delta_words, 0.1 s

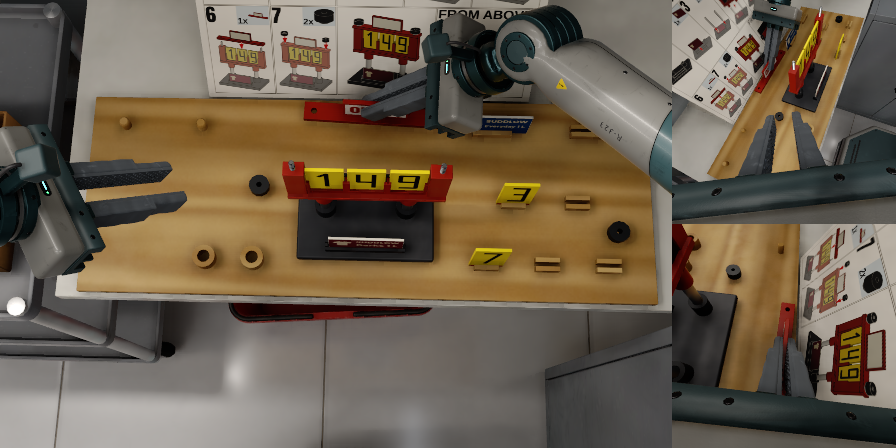R 22 998 401, -64 77 5, 8 0 100, 5. L -195 807 240, 57 76 31, 48 0 -88, 24. Base. Camera 1040, -3 97 24, 100 3 0

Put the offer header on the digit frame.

R right 0 tipaway 0 close 5 L right 0 B500500500
